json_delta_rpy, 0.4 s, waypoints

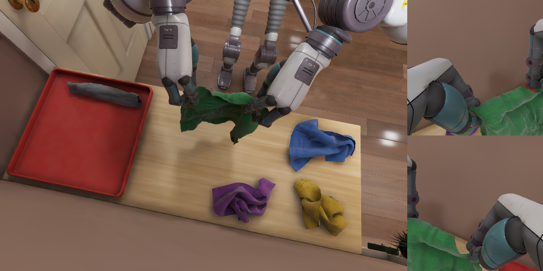R 750 -224 303, 19 23 -96, 98 -4 18, 0, tips 20 50 153, 30 62 155, 5 59 153. L 758 -82 297, 10 -36 -93, -98 14 -16, 0, tips 18 -49 154, 30 -59 154, 5 -61 154. Base. Camera 980 -177 765, -29 -1 -96, -14 99 3

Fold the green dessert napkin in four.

{"right": {"position": {"x": 1.1, "y": 7.4, "z": 4.6}, "rotation": {"roll": -4.2, "pitch": -1.0, "yaw": -0.7}, "thumb": {"thumb_x": 5.4, "thumb_y": 34.7, "thumb_z": -16.1}, "index": {"index_x": -1.3, "index_y": -24.8, "index_z": -11.9}, "middle": {"middle_x": 1.3, "middle_y": -8.7, "middle_z": -4.7}}, "left": {"position": {"x": 0.2, "y": -2.7, "z": -12.0}, "rotation": {"roll": -6.4, "pitch": 1.9, "yaw": 0.2}, "thumb": {"thumb_x": 7.5, "thumb_y": -36.6, "thumb_z": -16.5}, "index": {"index_x": -2.0, "index_y": 21.5, "index_z": -10.6}, "middle": {"middle_x": 1.7, "middle_y": 11.1, "middle_z": -6.0}}}
